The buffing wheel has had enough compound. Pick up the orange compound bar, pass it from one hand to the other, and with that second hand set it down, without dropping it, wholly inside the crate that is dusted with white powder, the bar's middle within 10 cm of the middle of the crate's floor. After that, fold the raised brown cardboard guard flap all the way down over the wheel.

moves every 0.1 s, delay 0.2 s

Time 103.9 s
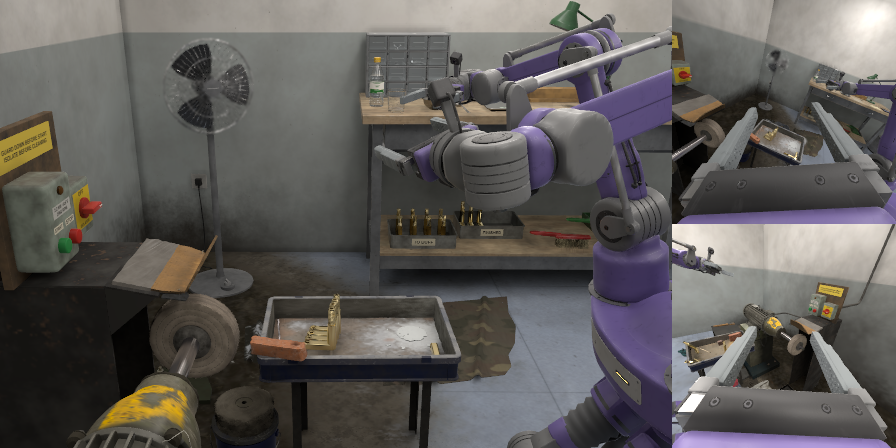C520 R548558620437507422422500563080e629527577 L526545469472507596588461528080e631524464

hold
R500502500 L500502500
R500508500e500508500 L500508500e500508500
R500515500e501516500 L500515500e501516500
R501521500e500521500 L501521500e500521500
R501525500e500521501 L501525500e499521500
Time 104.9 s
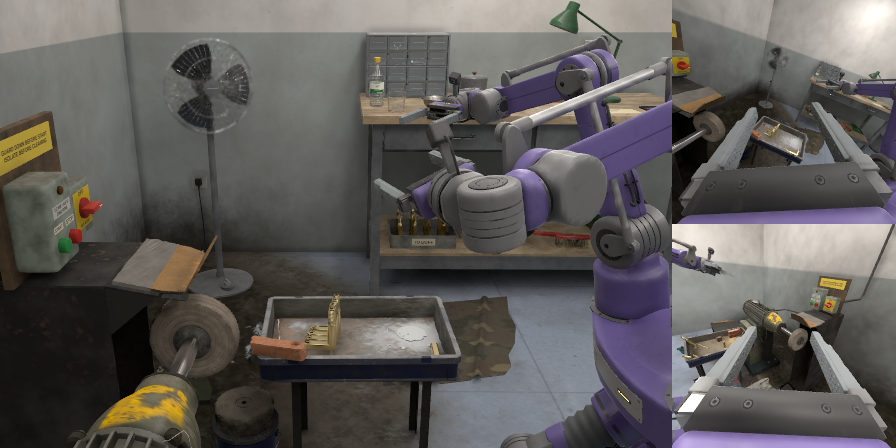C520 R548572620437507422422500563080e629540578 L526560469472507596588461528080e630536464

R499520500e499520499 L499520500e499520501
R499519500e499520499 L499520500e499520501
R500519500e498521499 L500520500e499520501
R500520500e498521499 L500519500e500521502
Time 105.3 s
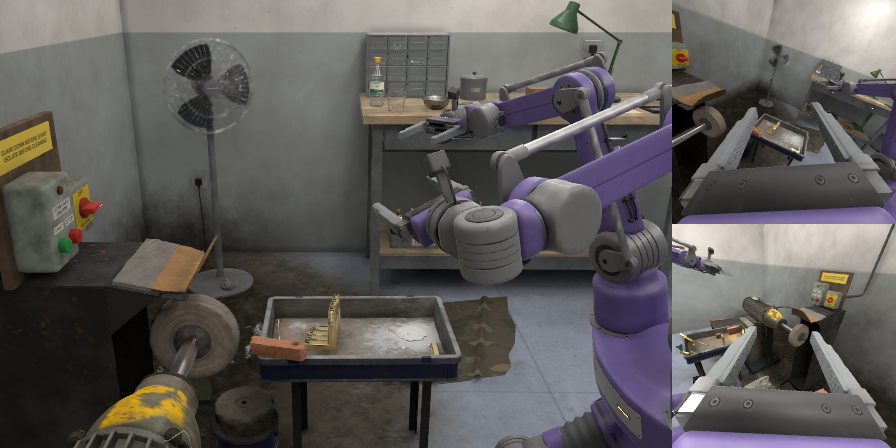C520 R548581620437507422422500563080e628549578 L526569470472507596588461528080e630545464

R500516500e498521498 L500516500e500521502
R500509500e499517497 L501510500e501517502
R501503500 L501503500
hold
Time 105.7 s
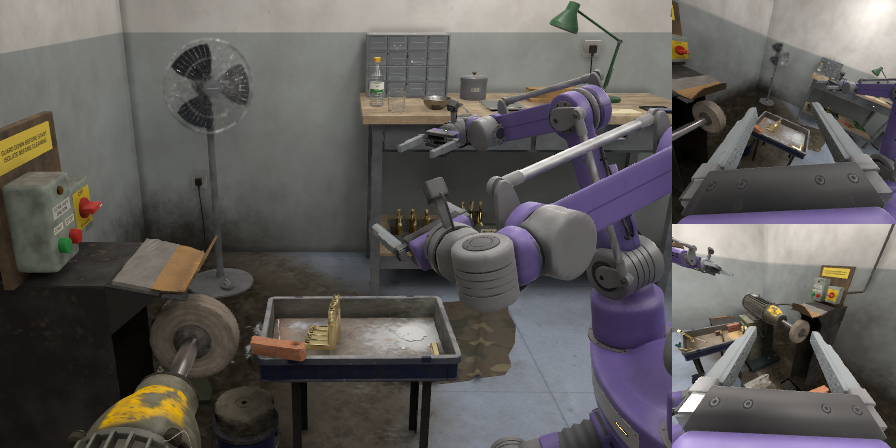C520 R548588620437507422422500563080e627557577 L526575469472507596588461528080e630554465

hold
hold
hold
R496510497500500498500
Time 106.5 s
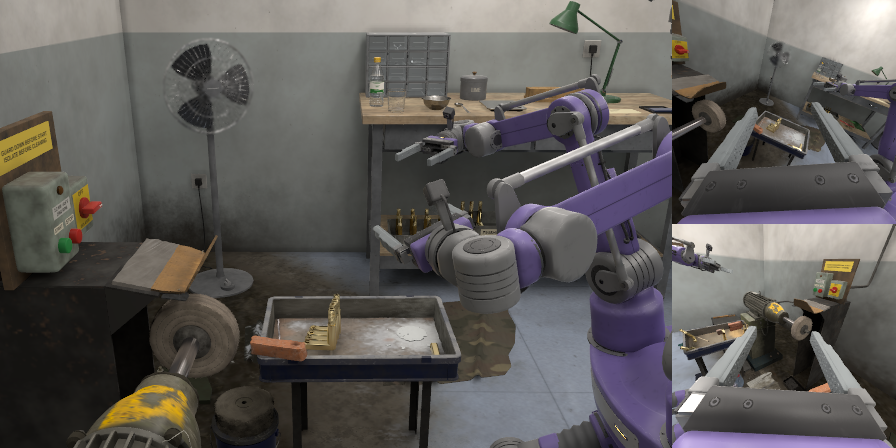C520 R545596618438510422422504562080e626558578 L526575470472507596588461528080e630554465

R479547489500501489500
R478549490500503487500
R478550490501505485500
R477551489502506484500
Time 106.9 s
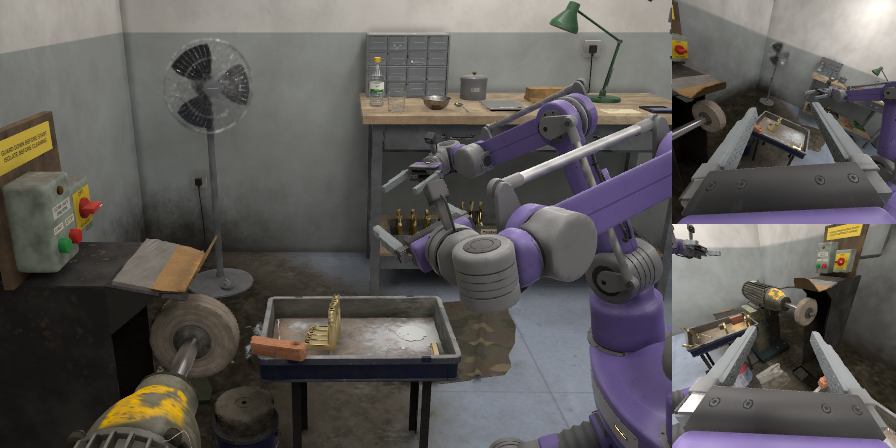C520 R536615613439518423425518563080e621561581 L526575469472507596588461528080e630554465

R477550490502506484500
R477549491503507484500
R477548492504508483500
R478547492505510484500
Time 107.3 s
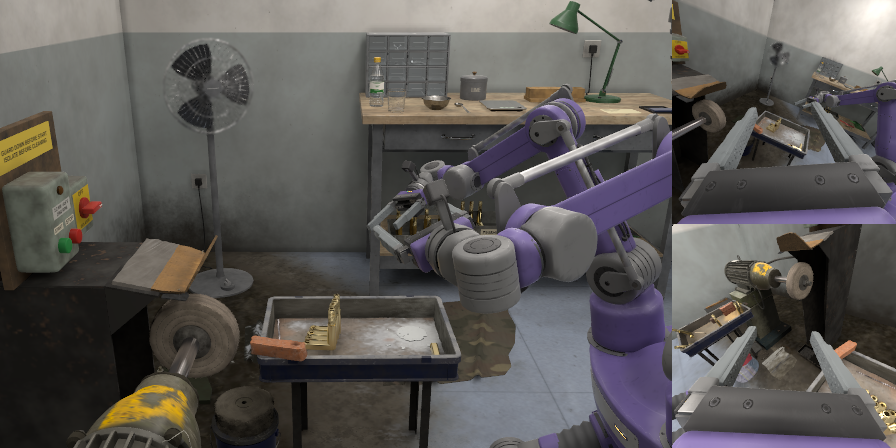C520 R526637609439535429437533570080e616564582 L526575469472507596588461528080e630554465

R478546493506511485500
R479545494507511486500
R478543495508511487500
R478542495509512488500
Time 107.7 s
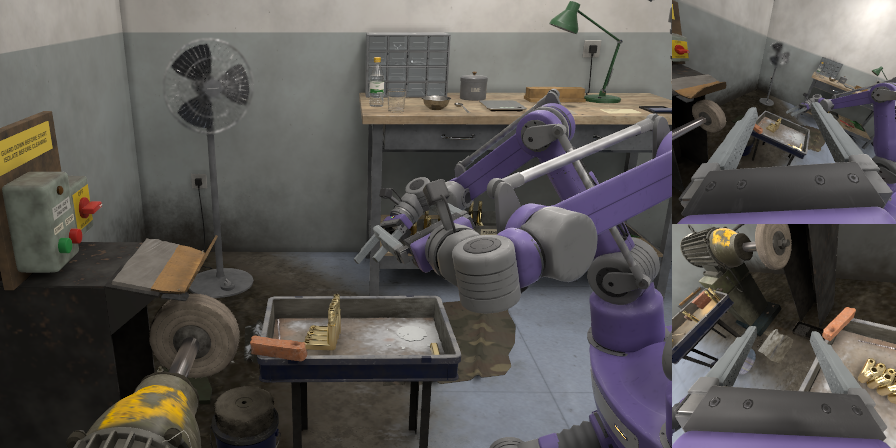C520 R516658606439554442457539581080e611567581 L526575469472507596588461528080e630554465

R478543495509513490500
R477542496510514492500
R476541498511514494500
R475540499512514497500
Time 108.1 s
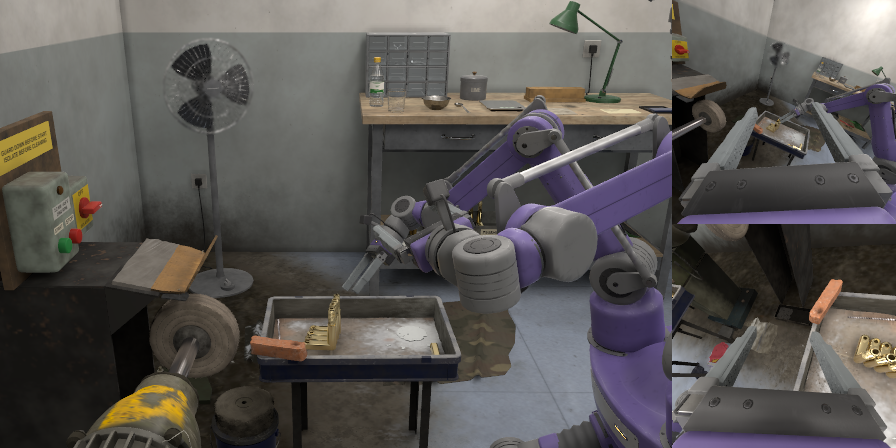C520 R506676604440570462479532592080e605570579 L526575469472507596588461528080e630554465

R474539499512514500500
R473536500512514504500
R473534501512514506500
R473531501511512508500
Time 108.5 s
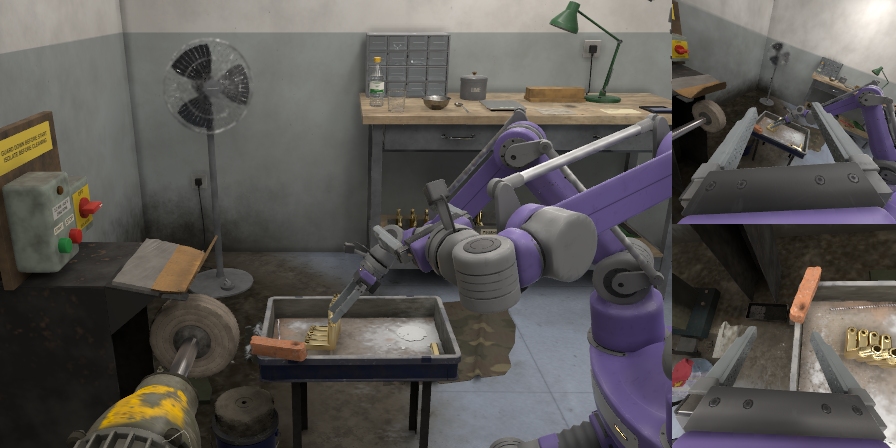C520 R495694603434574488499516599080e596577577 L526575469472507596588461528080e630554465

R473528502509510510500
R476523503507508510500
R479518503506506509500
R483513503505504507500
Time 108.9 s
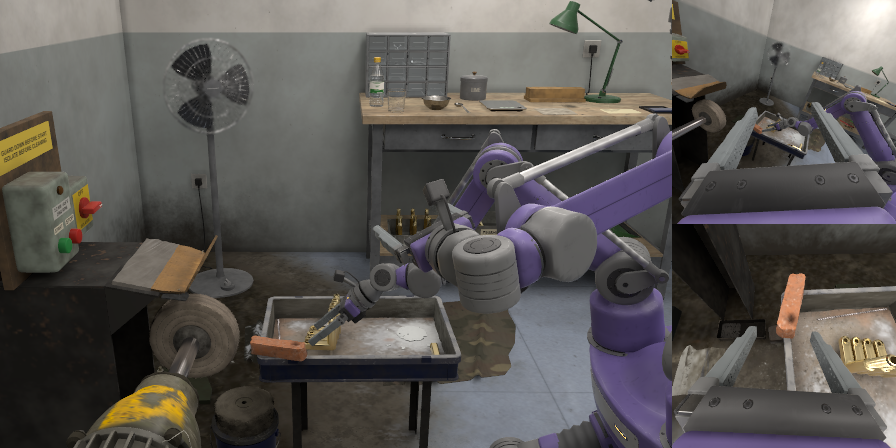C520 R483706604424565508513503599080e585589576 L526575469472507596588461528080e630554465

R488509503503503505500
R494504501501502503500
R498501500
R500500500
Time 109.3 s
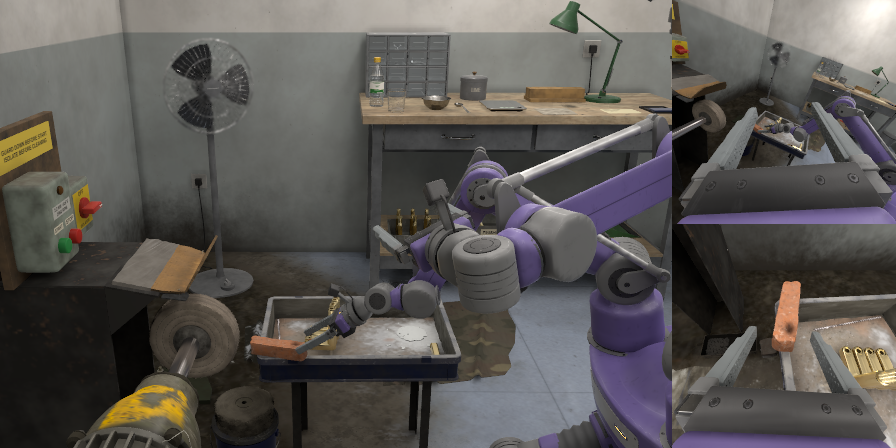C520 R478710605419557515518500598080e581596576 L526575469472507596588461528080e630554465

hold
R499501501
R492505503
R484510505500499500500
R480514505
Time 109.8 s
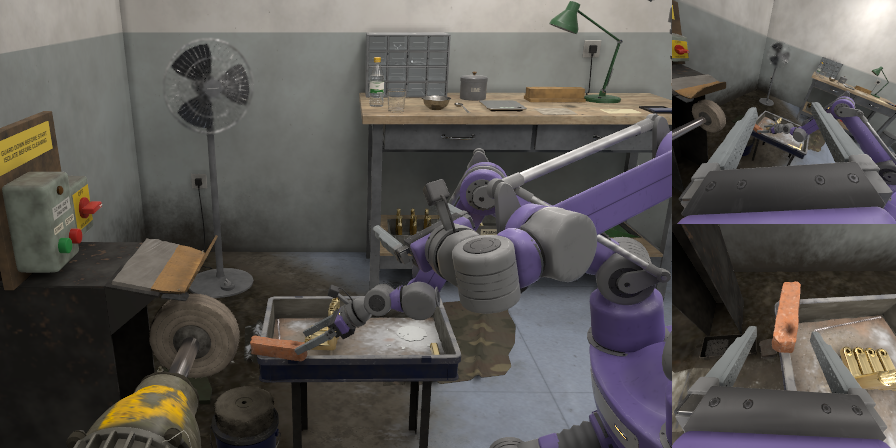C520 R477710605420557515518500598080e580598576 L527575469472507596588461528080e630554465

R480514505
R483511504
R487509503500500500460
R490507502500500500460
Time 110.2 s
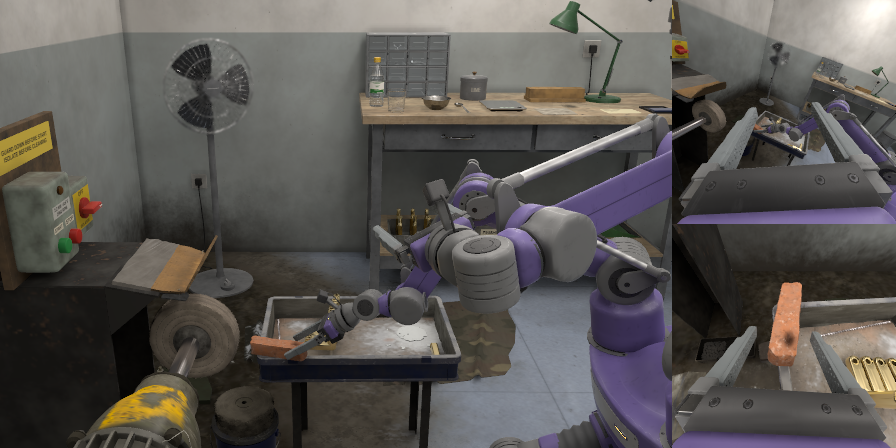C520 R469716607419558514517500598080e577606577 L526575469472507596588461528080e630554465

R493505501500500500460
R496503501500500500460
R499501501500500500460
R500500500500500500490
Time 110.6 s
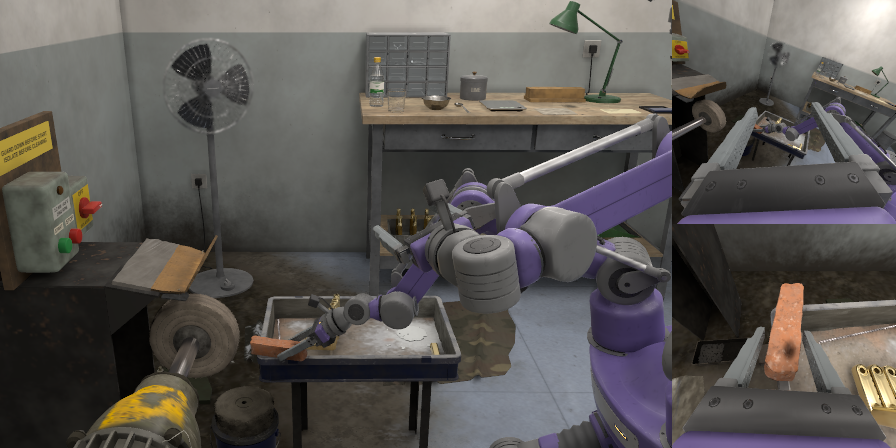C520 R465719608419558514517500598042e576609577 L526575469472507596588461528080e630554465

R500500500500500500490
R500500500500500500490
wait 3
R502490500 L500506509499501500500
R504479500500499500500 L499513519498501501500
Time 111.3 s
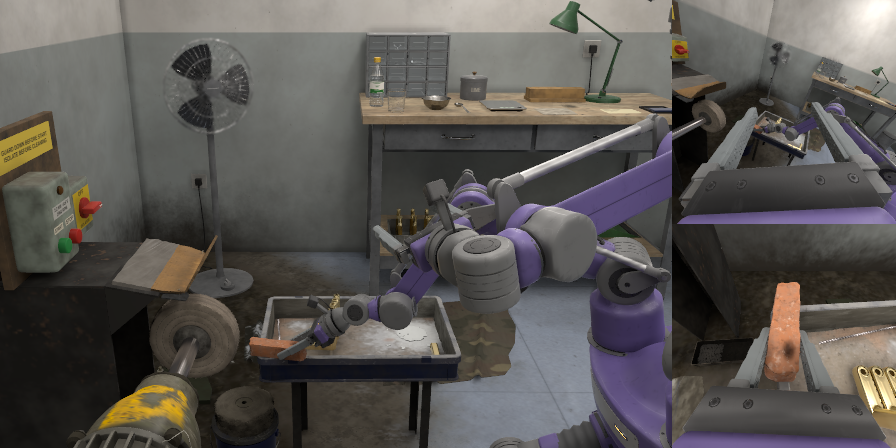C520 R465719608420558514517500598040e576609577 L526575469472507596588461528080e630554465

R509469498501497501500 L500519527497502502500
R515463495501494501500 L500523533496503502500
R521460492502490500500 L499528538495503503500
R526460490502485500500 L500531542494504504500
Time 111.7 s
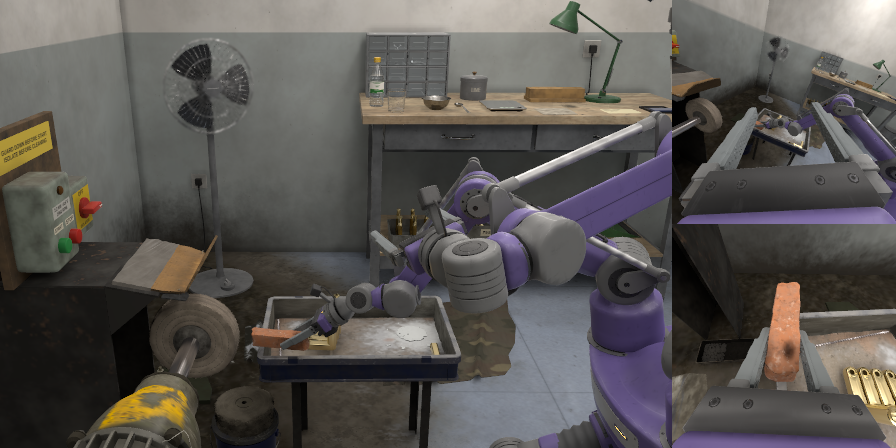C520 R468707607419558511513499599040e580598577 L526583481475510596590464527080e632554467

R530463489502483501500 L501532544492505504500
R531467488503482502500 L501532544491506505500
R531471488503482502500 L501533543491507506500
R532474488503482501500 L501534543490508506500
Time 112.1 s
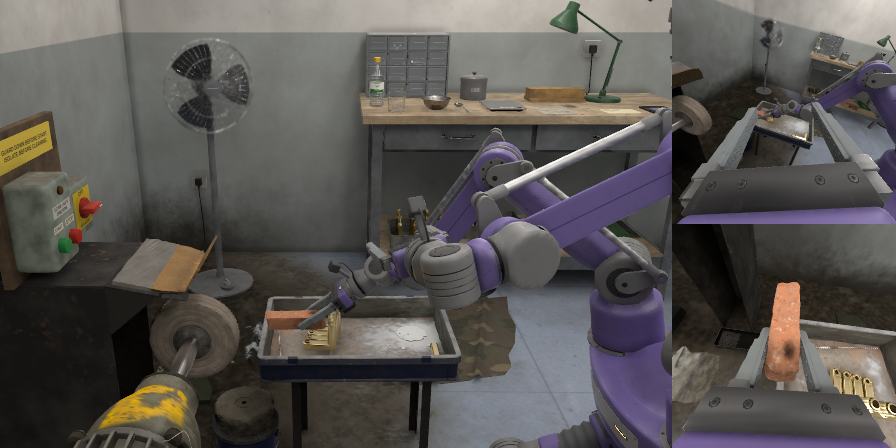C520 R481691602418557493488495599040e591583577 L526597500482519596593473523080e632553468

R533477488502482501500 L501534543489509507500
R533479487502482501500 L501534543489510508500
R533480487502482502500 L502533542489511508500
R534481488502482502500 L502533540489511508500
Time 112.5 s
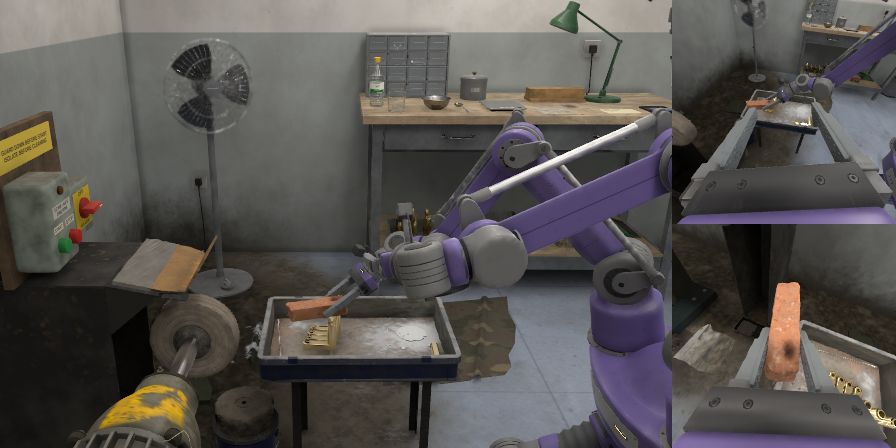C520 R495681597422557474462491592040e600573577 L526612519492532594598486513080e628555468

R534483488502482502500 L502532538489511509500
R535484487502482502500 L503531536489512509500
R536485487502481502500 L503530534489513509500
R536486487502481502500 L503530532490513510500
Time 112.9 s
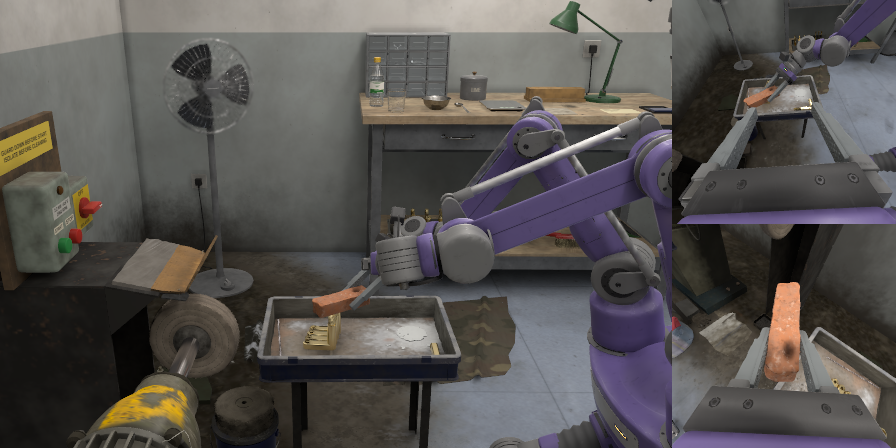C520 R512672591432557454437486576040e607567577 L527628538505549587600502494080e620557470

R536488488502482502500 L503529531491513510500
R536490488501483502500 L504528531491513509500
R533492489501485501500 L504528530491513509500
R529494491501487501500 L504528528491512509500
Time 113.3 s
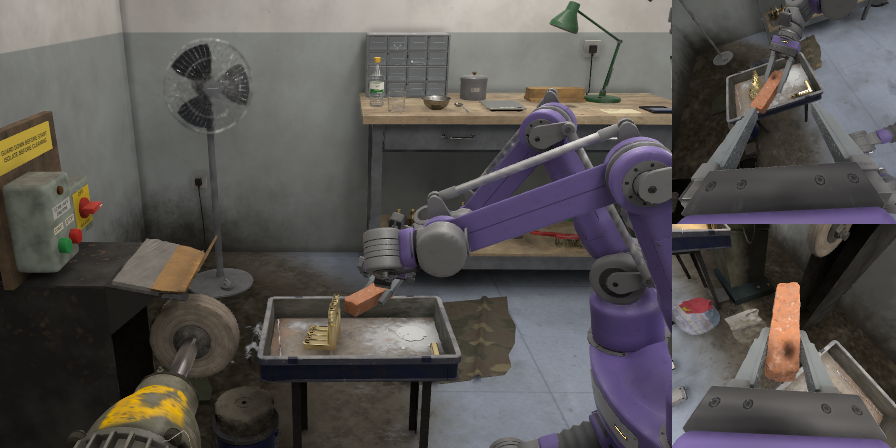C520 R526668586443556440421482559040e613564576 L528639550512560579596512476080e613561475

R523497493500490501500 L505526526492511508500
R518499495500493501500 L505524523494510506500
R510499497 L504520519497506504500
L503515514498503502500
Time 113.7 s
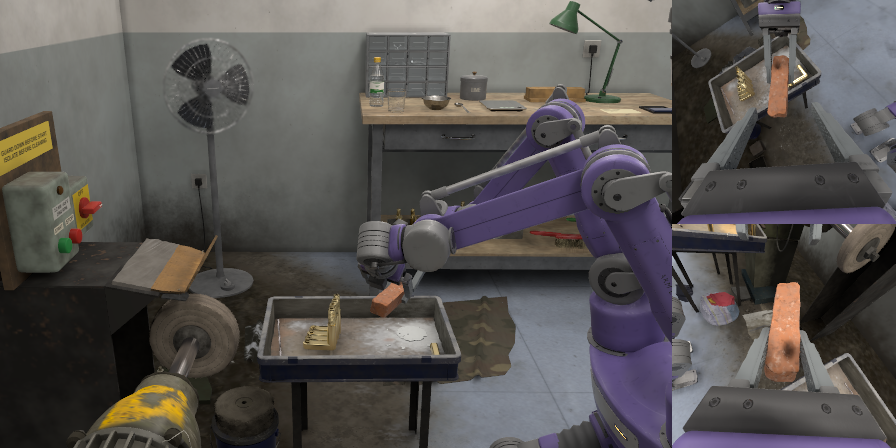C520 R536667583452556433413480546040e615562575 L530651562518571569589519458080e606566481

R500499500499499500500 L502508507
R500499500 L501502502500500500500
hold
hold
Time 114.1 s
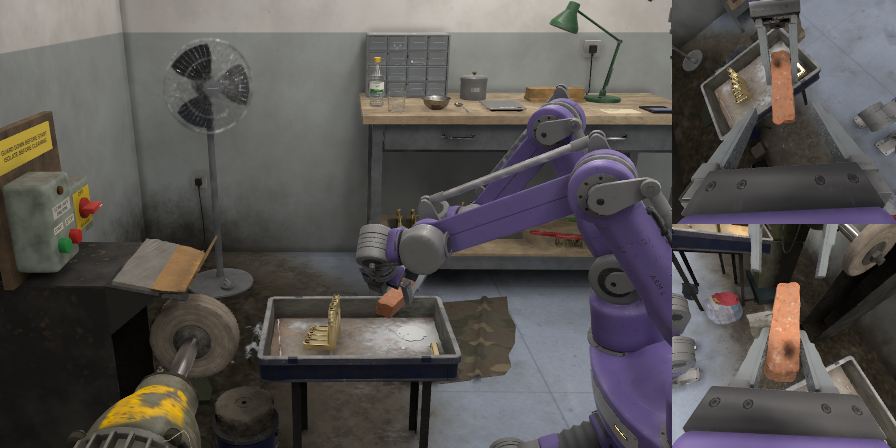C520 R537666583453556432413480545040e615562575 L531655566518572567587520455080e605568483

hold
hold
L502508507
L504515514
L505518517
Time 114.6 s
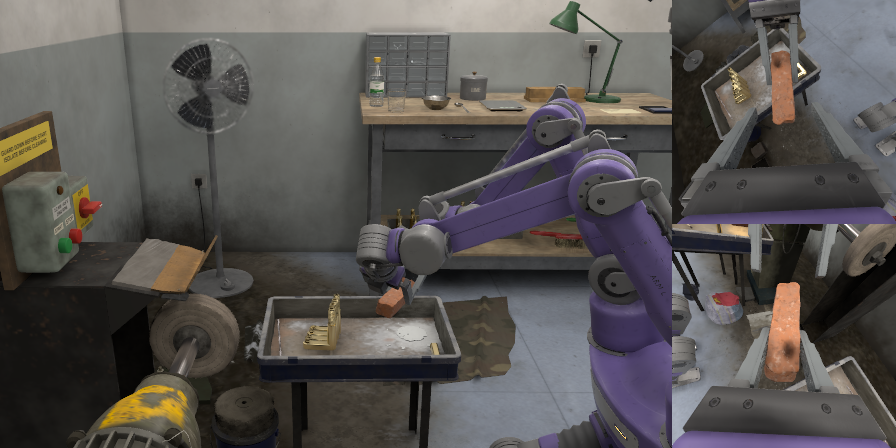C520 R537666583453556432413480545040e615562575 L531655566518572567587520455080e604568484

L505518517
L504515514
L503511510500500500460
L503508508500500500460
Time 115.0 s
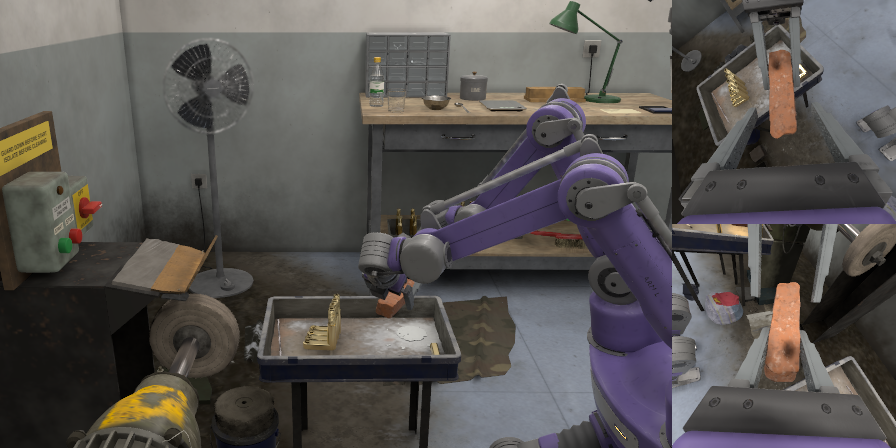C520 R537666583453556432413480545040e615562575 L533663573518572567587520455080e601571487

L502507507500500500460
L501504504500500500460
L500501500500500500460
L501500499500500500490
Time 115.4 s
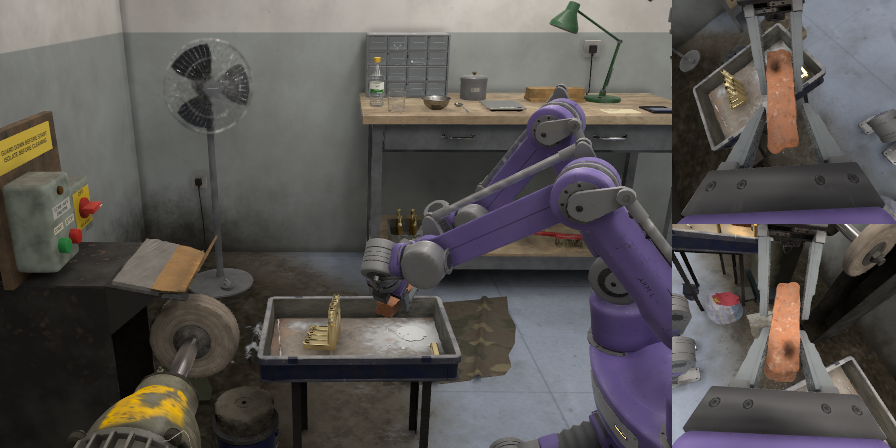C520 R537667583453557432412481544040e615562575 L534666577518572567587520455041e600572489

L501500500500500500490
L501501500500500500490
hold
hold
R499499500499501501500
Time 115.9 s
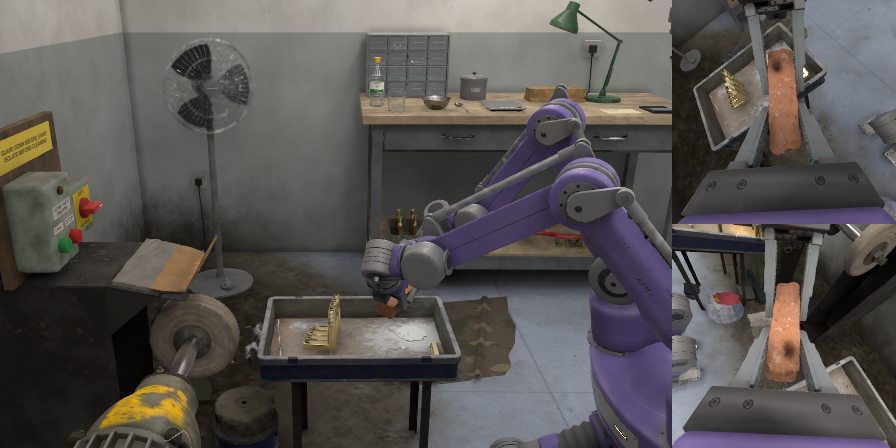C520 R537667583453557432412481544040e615562575 L534667577518572568587520456041e600572489

hold
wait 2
R499499500500501500516
hold
hold
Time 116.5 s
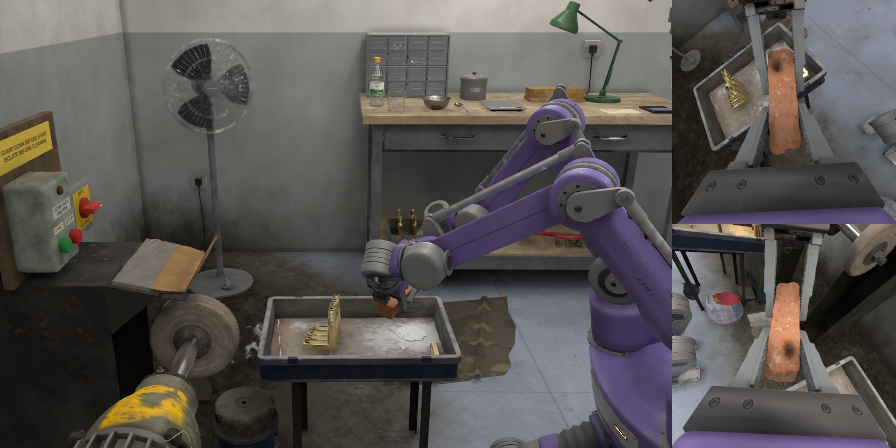C520 R537667583453557432412480544040e615562575 L534667577518572567587520456041e600572489

hold
hold
hold
R502496504500500501524
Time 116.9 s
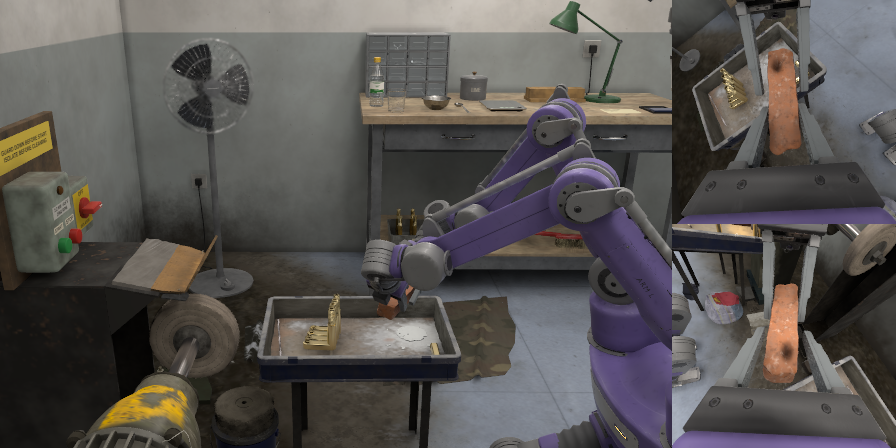C520 R537666583453557432413480545056e615562575 L534667577518572567587520455041e600572489

R507490511
R509482518500501500500
R508474523499503499500
R503467526498508499500 L498501501500499499500
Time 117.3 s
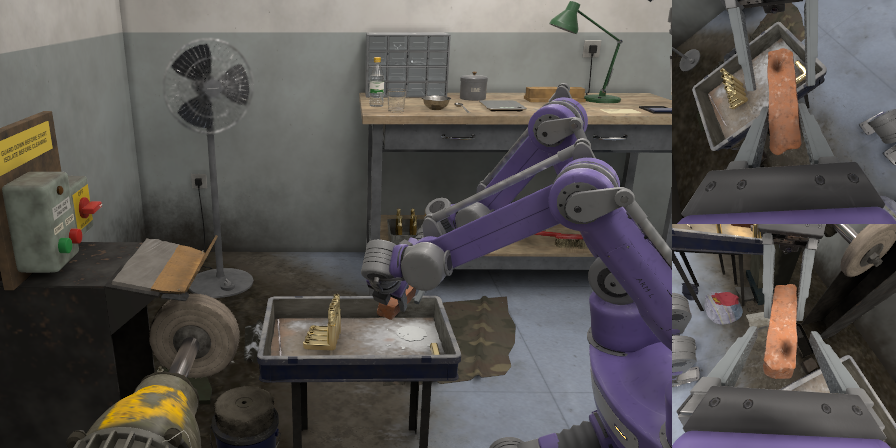C520 R539663586452556433413480545080e618561574 L534667577518572567587520455041e600572489

R495463525497514498500 L495505503500497499500
R487462522496517498500 L495510510500493499500
R481463518495518498500 L497514520500488498500
R476464515495519499500 L498518530499485497500
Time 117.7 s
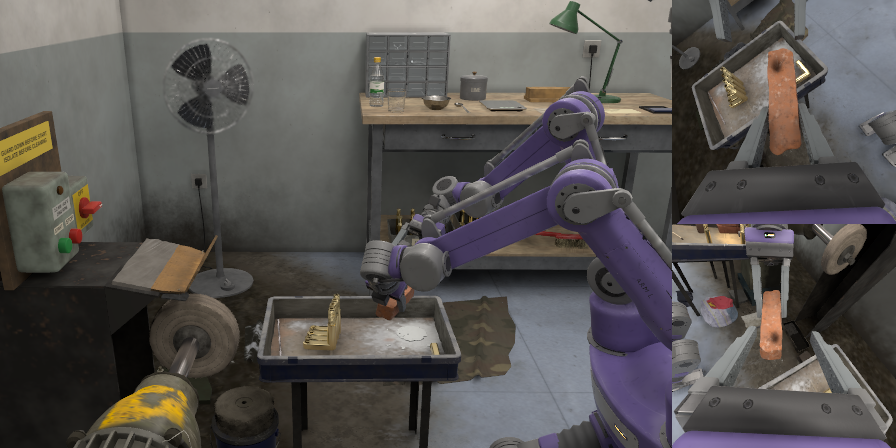C520 R539649597444556439420484558080e626557569 L533669578516572567589519458041e599574490

R472464511495519499500 L499521536499483496500
R467463509496518499500 L499524539500482496500
R463462508496518500500 L500525541500482497500
R460462506495517500500 L501526543500482497500
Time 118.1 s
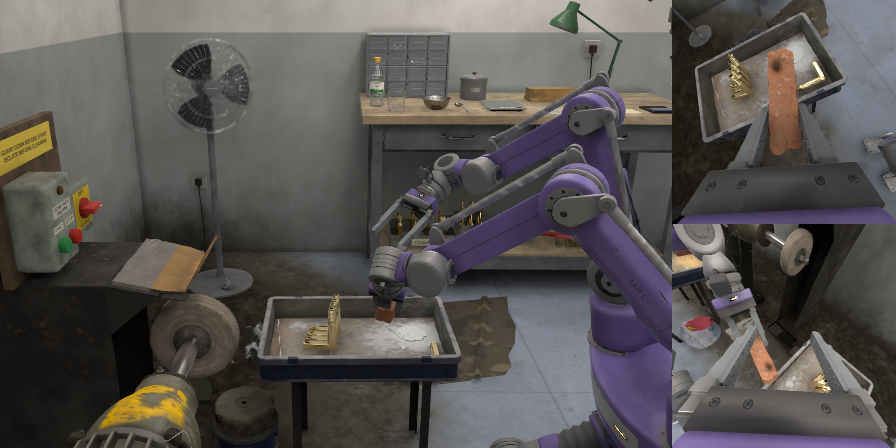C520 R525631603429553454442492581080e631554562 L532679594501573569598513484041e598579498

R459463503496515500500 L501527544501481496500
R457465502497513501500 L501529544501481496500
R457467500497512501500 L501530544501482496500
R460470499497509501500 L501531543501483497500
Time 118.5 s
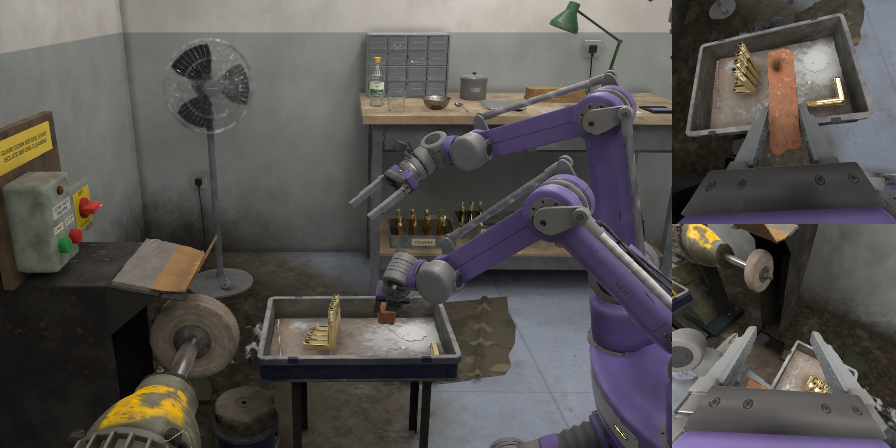C520 R510616605421552467459497591080e633553560 L532690610488573567599509508041e596588510

R465474498498507501500 L501533542501483497500
R471479498499505501500 L501535539501484497500
R478484498500503501500 L500536536501485497500
R486490499 L499535531501487498500
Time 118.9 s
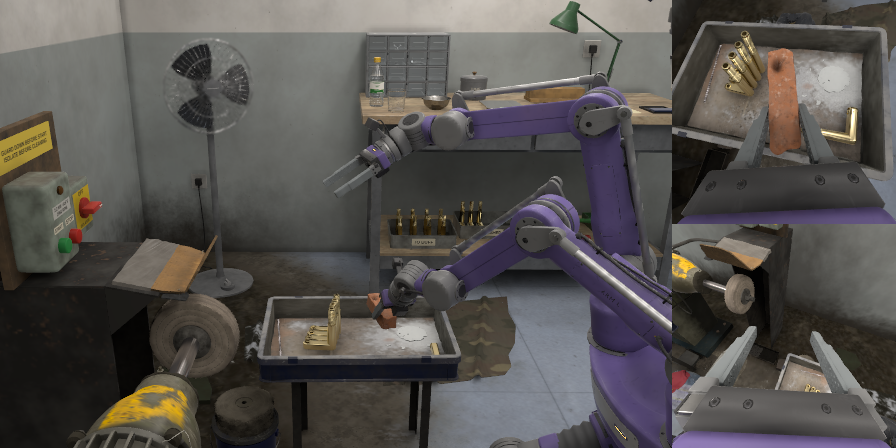C520 R494604604417551475471500596080e629555562 L532705629475573563594503534041e597604524

L499532523501491499500
L499527515501496500500
L498521508
R500500500 L499513504
